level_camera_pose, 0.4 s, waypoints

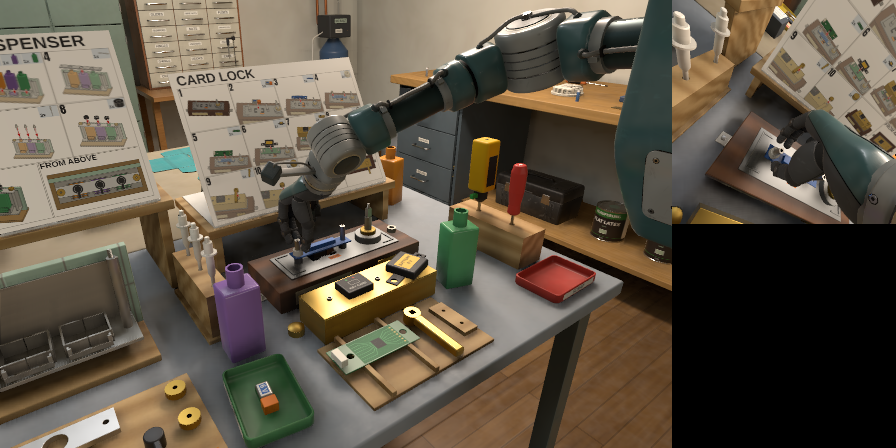R -73 394 748, 0 100 -1, -56 1 83, 28, tips 15 25 124, 23 68 126, 7 68 126, -10 40 66, -21 39 59. Camera 1288, -1 44 90, 100 1 0
R482598437500600499444501583028t500500500i500500500m500500500r500500500l500500500

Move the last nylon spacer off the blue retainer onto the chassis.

R482602437500600499444500583027i500499500
